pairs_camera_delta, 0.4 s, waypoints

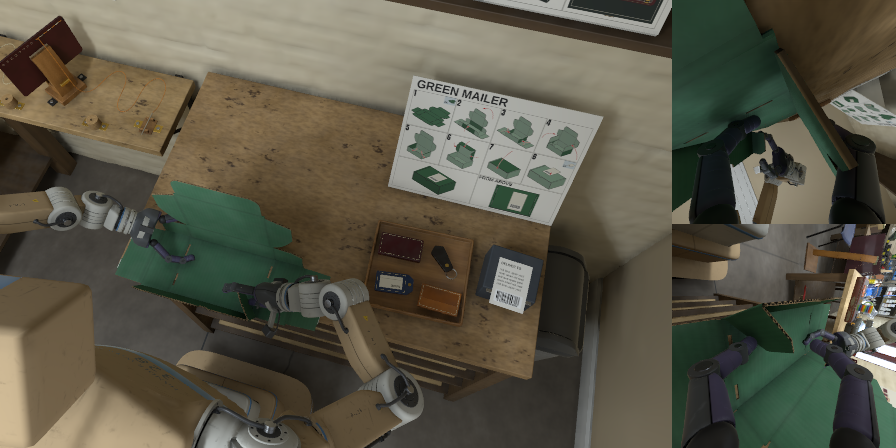R -216 163 1189, -75 7 65, -61 -43 -66, 62, tips 0 -40 146, 0 39 146. L -344 46 1273, 86 33 39, 36 -93 -1, 55, tips 0 36 146, 0 -36 146. Base. Camera 2073, 0 -40 -92

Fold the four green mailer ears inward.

R: position x=-28 y=+11 z=-4 rotation rx=+1.5 ry=-0.8 rz=-4.6 grip=-1 thumb thumb_x=+0 thumb_y=+1 thumb_z=+0 index index_x=+0 index_y=+0 index_z=+0 | L: position x=-1 y=+4 z=+6 rotation rx=+0.6 ry=-0.5 rz=+0.2 grip=+10 thumb thumb_x=+0 thumb_y=-3 thumb_z=+0 index index_x=+0 index_y=-14 index_z=+1 | base forward=+0 left=+0 turn_left=+0.0
